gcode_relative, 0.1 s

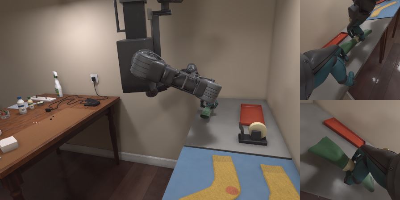R 417 93 51, -1 0 -100, 91 -42 -1, 18, tips 17 22 108, 17 67 108, 6 45 62, -10 43 55. L 387 273 78, -14 -11 -98, -62 78 0, 25, tips 16 -19 107, 16 -75 107, 7 -44 74, -10 -40 67. Base. Camera 96 -1161 561, -4 95 -32, 100 2 -8

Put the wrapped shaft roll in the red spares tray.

T1 G91 G1 X20.4 Y-2.4 Z0.4 A0.5 B0.8 C0.0 S3.0
T2 G91 G1 X0.9 Y3.4 Z1.7 A0.0 B0.0 C0.0 S26.0
